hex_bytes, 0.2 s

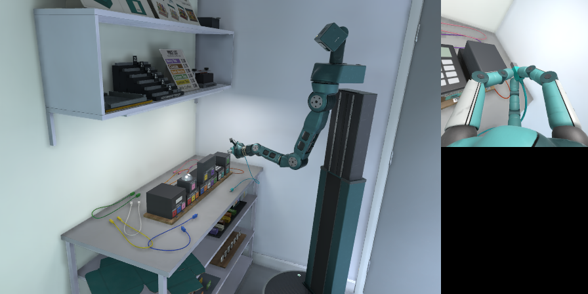R 110 628 1976, -29 23 93, 93 -16 33, 10, tips 0 -11 150, 13 8 152, -12 7 152. Base. Camera 1671, 1 30 95, 100 -4 0

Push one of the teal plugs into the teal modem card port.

78D7E7821800800800FFF800800800800800800800800800800800800
